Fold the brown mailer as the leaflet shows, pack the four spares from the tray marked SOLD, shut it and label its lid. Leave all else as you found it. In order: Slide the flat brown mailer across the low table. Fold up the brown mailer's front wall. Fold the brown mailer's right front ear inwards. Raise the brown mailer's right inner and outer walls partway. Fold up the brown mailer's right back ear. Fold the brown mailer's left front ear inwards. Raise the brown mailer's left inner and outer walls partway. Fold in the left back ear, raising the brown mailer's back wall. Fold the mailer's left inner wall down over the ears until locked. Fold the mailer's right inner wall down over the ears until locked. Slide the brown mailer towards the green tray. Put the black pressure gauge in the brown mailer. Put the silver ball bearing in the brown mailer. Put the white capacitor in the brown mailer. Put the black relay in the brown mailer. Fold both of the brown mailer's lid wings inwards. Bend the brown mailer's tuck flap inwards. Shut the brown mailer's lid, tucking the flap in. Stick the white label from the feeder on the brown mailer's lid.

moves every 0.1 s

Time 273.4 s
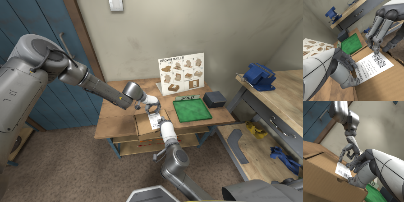C545 R514639338489575566489434574019t516532634i525567635m507567635r489543571e583642229 L502642364500600501405500469031t514475634i526427635m507427635r489456571e423534322 E491546

R498487502t501509498i500496499m500497499r500500497 Lt500499501
R499485499t500509498i499495499m500496499r500500497
R501486498t499493502i501504501m500503502r500500503 Lt500498500
R501492499t499498501i500501501m500501501r500500503 Lt500498500
R500497500t499493502i501505501m500503501r500500504 Lt500497500
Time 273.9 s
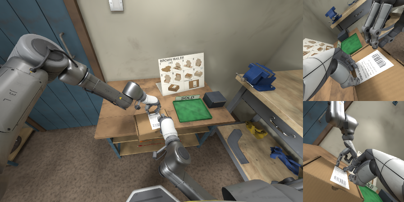C545 R514633338490575565488434574011t517538633i525564635m507565635r489543570e582643231 L502642364500600501405500469030t514474635i526427635m507427635r489456571e423534322 E491546

hold
Lt501496500
hold
hold
R500501501 Lt501495500
hold
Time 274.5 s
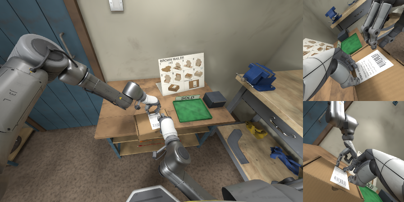C545 R514633338490575565488434574015t516535634i526567635m507566635r489544572e582643232 L502642364500600501405500469030t515473635i526427635m507427635r489456571e423534322 E491546

hold
R501501497 Lt501495500
R502503482504499501500e511494478 Lt501494499
R503506465508497502500e519487457
R503510456510496502500e523481450
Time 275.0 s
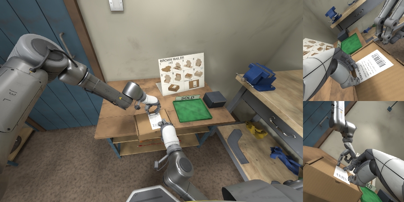C545 R515634328487569571488428568015t516535634i526567635m507566635r489544572e586640222 L502642364500600501405500469029t515473634i526427635m507427635r489456571e423534322 E491546

R501514457511496502500e527479460 Lt501494500
R495526470511495502500e530485488 Lt501493500
R490538483510494502500e529493516
R487543495510495502500
R487539505509495502500 Lt501493499
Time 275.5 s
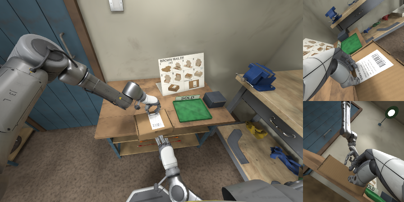C545 R510650317479553582486415551015t516535634i526567635m507566635r489544572e599634219 L502642364500600501405500469029t515473635i526427635m507427635r489456571e423534323 E491546

R489526514505497502500
R491513520 Lt501492499
R493505518
R496502514
R499500508 Lt501492499
